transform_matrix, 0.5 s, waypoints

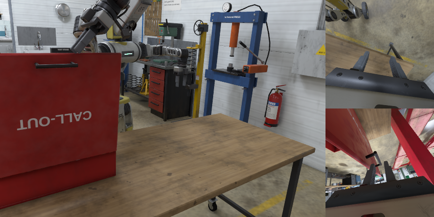R 408 -680 509, -24 -63 -74, 89 -45 10, 25. L 290 368 225, 0 0 -100, 32 95 0, 59. Base. Camera 996 -1262 573, -44 85 -28, 88 47 5
right matrix: 0.399 0.886 -0.236 0.408 0.631 -0.452 -0.630 -0.680 -0.665 0.102 -0.740 0.509; gripper: 0.025
left matrix: -0.947 0.322 0.004 0.290 0.322 0.947 -0.002 0.368 -0.004 0.000 -1.000 0.225; gripper: 0.059
base: 0.000 0.000 0.000

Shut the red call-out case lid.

right matrix: 0.400 0.889 -0.223 0.401 0.680 -0.451 -0.578 -0.696 -0.615 0.080 -0.785 0.494
